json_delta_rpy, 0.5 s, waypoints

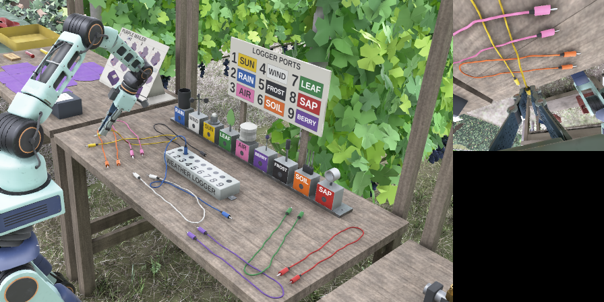R 448 301 97, -41 30 -86, -33 -93 -17, 12. Base. Camera -387 -1300 922, 60 66 -45, 75 -66 5

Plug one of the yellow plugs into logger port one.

{"arm": {"position": {"x": 76.5, "y": -97.3, "z": 42.5}, "rotation": {"roll": -3.3, "pitch": -35.8, "yaw": 2.8}, "grip": 0.00}}
